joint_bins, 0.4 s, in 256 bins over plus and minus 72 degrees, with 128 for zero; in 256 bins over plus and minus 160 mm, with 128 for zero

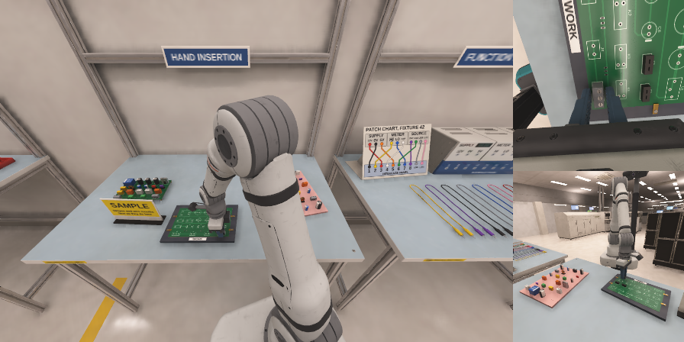R joints -21 20 128 0 32 128, 434 142 32, 0 0 -100, 95 -30 0, 21. Torso joints 474. Base. Head -17 38. Camera 6 124 658, 75 -24 -61, -30 -95 0

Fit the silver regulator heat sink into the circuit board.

137 119 122 128 143 118 57 128 128 128 128 128 128
